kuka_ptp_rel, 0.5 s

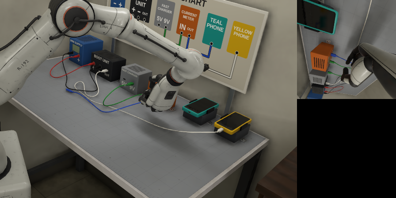R joints 2 36 80 11 92 46, 675 196 103, -9 96 -26, -9 -27 -96, 5, tips 24 47 155, 25 86 157, 9 62 105, -14 57 93, -30 55 85. Torso joints 400. Base. Camera 60 -885 674, 45 78 -44, 89 -43 14

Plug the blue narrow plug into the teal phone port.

PTP_REL {A1 -3.74, A2 -6.69, A3 8.27, A4 3.23, A5 -8.15, A6 -14.19}
GRIP(5.7)
